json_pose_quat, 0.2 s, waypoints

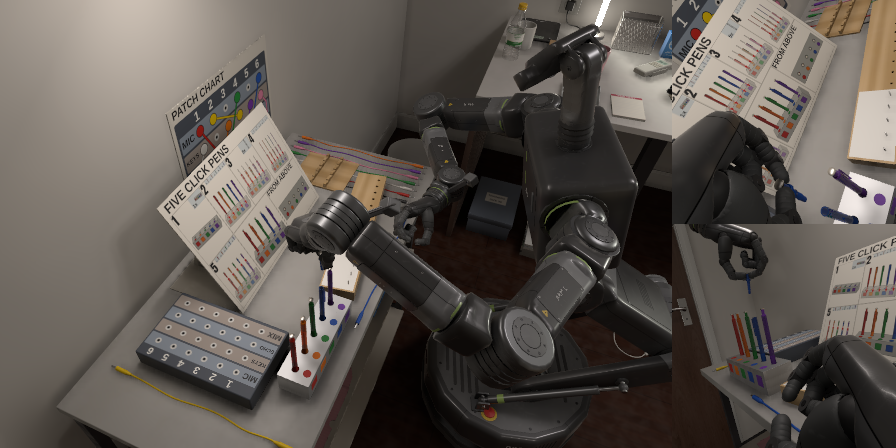R 375 112 855, 3 89 -45, 86 20 47, 4, tips 17 33 106, 18 61 108, 6 43 74, -10 40 66, -21 39 60. L 555 312 1005, 0 -1 -100, -56 83 -1, 0, tips 18 -36 105, 19 -54 108, 6 -45 64, -10 -42 57, -22 -41 52. Base. Camera 442 915 1695, 10 -71 -70, -99 -14 0
{"right": {"position": [0.375, 0.112, 0.855], "rotation": [0.249, -0.430, -0.735, -0.462], "gripper": 0.004, "thumb": [0.017, 0.033, 0.106], "index": [0.018, 0.061, 0.108], "middle": [0.006, 0.043, 0.074], "ring": [-0.010, 0.040, 0.066], "little": [-0.021, 0.039, 0.060]}, "left": {"position": [0.555, 0.312, 1.005], "rotation": [0.000, -0.293, 0.956, -0.005], "gripper": 0.000, "thumb": [0.018, -0.036, 0.105], "index": [0.019, -0.054, 0.108], "middle": [0.006, -0.045, 0.064], "ring": [-0.010, -0.042, 0.057], "little": [-0.022, -0.041, 0.052]}, "base": [0.000, 0.000, 0.000]}

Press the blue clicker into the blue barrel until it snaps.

{"right": {"position": [0.375, 0.111, 0.855], "rotation": [0.250, -0.433, -0.736, -0.458], "thumb": [0.018, 0.033, 0.107], "middle": [0.006, 0.044, 0.074]}, "left": {"position": [0.554, 0.322, 0.964], "rotation": [-0.002, -0.260, 0.966, -0.001], "thumb": [0.018, -0.039, 0.104], "index": [0.020, -0.051, 0.106], "ring": [-0.010, -0.043, 0.057], "little": [-0.021, -0.040, 0.053]}}
